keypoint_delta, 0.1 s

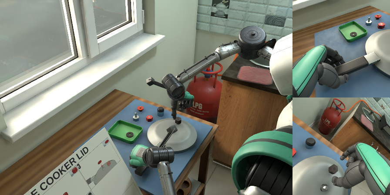R 117 712 937, -1 100 0, 51 1 86, 33, tips 15 13 124, 15 78 125, 6 44 74, -10 40 66, -21 39 60. L -15 774 725, 19 91 36, 84 4 -55, 26, tips 16 -25 124, 21 -66 126, 4 -66 125, -12 -66 121, -27 -65 109. Base. Camera 819, -1 56 83, 100 3 0

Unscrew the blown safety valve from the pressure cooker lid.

R505501500505500506503498496t500501500i500499500m501500500r500501500l500499500 L500500500487500508512501492t501468488i499516495m500508497r500504499l500502500 B500500500
